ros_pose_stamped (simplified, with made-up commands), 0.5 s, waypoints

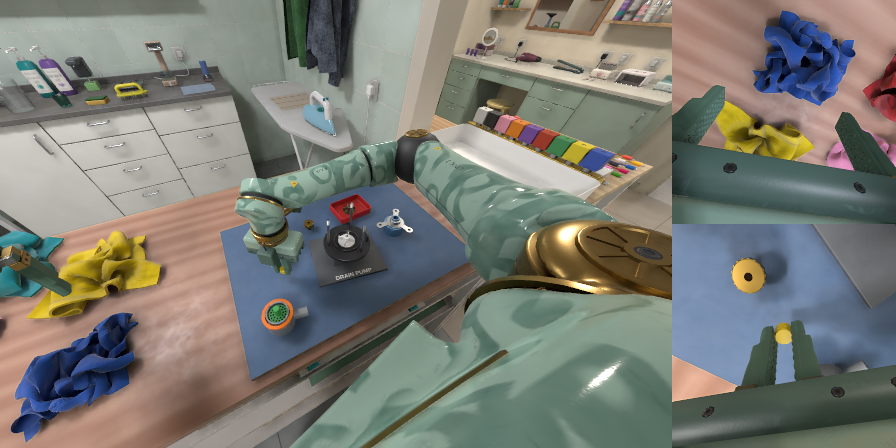R 443 -144 56, 0 -1 -100, -80 -60 0, 16. L 525 222 206, 0 0 -100, 0 100 0, 110. Base. Head -40 46. Camera 132 -51 515, 54 -44 -72, -64 -77 0
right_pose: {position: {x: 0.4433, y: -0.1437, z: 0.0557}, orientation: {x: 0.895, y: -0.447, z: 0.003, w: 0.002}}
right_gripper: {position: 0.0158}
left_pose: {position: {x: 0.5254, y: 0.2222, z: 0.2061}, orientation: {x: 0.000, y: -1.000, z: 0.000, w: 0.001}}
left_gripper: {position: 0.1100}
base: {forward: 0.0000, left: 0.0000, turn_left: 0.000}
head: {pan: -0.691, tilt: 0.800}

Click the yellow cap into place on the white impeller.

right_pose: {position: {x: 0.4174, y: -0.2343, z: 0.2087}, orientation: {x: 0.894, y: -0.447, z: 0.002, w: 0.003}}
right_gripper: {position: 0.0000}
left_pose: {position: {x: 0.5252, y: 0.2221, z: 0.2063}, orientation: {x: 0.001, y: -1.000, z: 0.000, w: 0.000}}
